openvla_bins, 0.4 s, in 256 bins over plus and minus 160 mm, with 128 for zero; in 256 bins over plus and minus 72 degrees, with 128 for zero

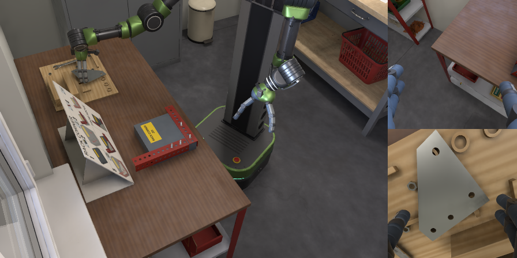R -542 -285 1813, -8 71 70, 17 71 -69, 118, tips 0 -68 146, 12 68 147, -12 67 147. L 229 -26 1403, -30 94 17, -85 -34 40, 126, tips 0 75 145, 12 -74 147, -12 -74 147. Base. Camera 1229, 4 -67 -74

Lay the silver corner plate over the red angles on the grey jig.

128 135 136 129 129 128 240 128 128 128 128 128 128 128 128 128 128 128 128 128 128 128 255 128 128 128 128 128 128 128 128 128 128 128 128
